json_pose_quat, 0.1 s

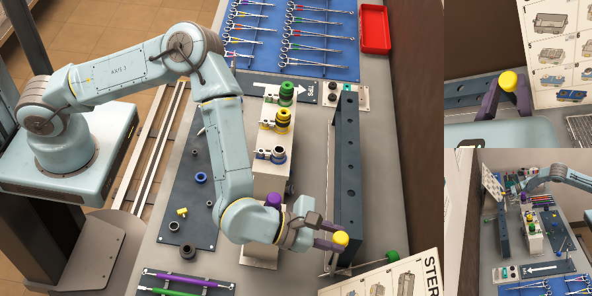R 740 -220 175, 97 0 -24, 0 -100 1, 28. Base. Camera 597 -623 917, -12 62 -77, 98 19 0
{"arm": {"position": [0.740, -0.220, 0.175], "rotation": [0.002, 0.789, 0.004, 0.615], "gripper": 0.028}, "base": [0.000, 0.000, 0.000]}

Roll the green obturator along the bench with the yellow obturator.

{"arm": {"position": [0.742, -0.221, 0.186], "gripper": 0.000}}
